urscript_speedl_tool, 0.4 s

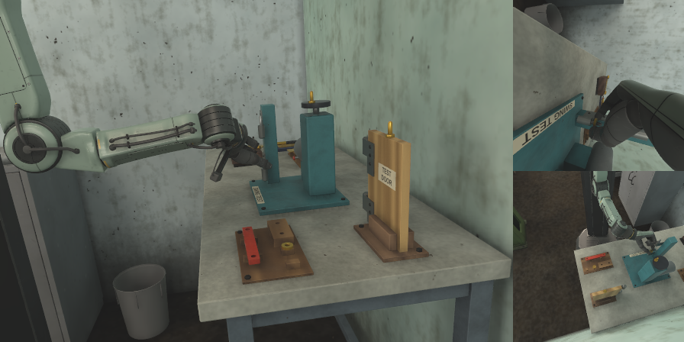R -6 257 972, 69 56 45, -52 -4 85, 7, tips 20 38 149, 21 75 150, 8 53 80, -13 49 72. Camera 339, -2 27 96, 100 8 0

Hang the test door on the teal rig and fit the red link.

speedl(in_tool([0.013, 0.000, 0.010, 0.00, 0.00, 0.00]), a=5)
rq_move(255)
set_thumb([0.000, 0.000, 0.000])
set_index([0.000, 0.000, 0.000])
set_middle([0.000, 0.000, 0.000])
set_ring([0.000, 0.000, 0.000])
